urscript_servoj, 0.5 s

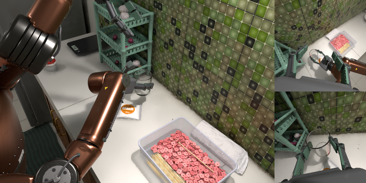R joints 98 -5 -54 63 -134 49 28, 565 485 115, 41 76 -51, 88 -47 0, 74. L joints 145 3 87 98 -97 -101 101, 536 431 404, 59 6 -80, -6 -99 -12, 100. Torso joints 217. Camera 694 -318 762, -14 74 -65, 98 19 0
servoj([1.7157, -0.0952, -0.9452, 1.0998, -2.3311, 0.8636, 0.4844]) # right
rq_move(118) # right
servoj([2.5390, 0.0509, 1.5192, 1.7134, -1.6851, -1.7711, 1.7707]) # left
rq_move(71) # left
set_torso([0.217])

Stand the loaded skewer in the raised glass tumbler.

servoj([1.6516, 0.1845, -0.9060, 1.4208, -2.2526, 0.9864, 0.5057]) # right
rq_move(144) # right
servoj([2.5281, 0.0397, 1.5323, 1.7108, -1.6738, -1.7726, 1.7725]) # left
rq_move(86) # left
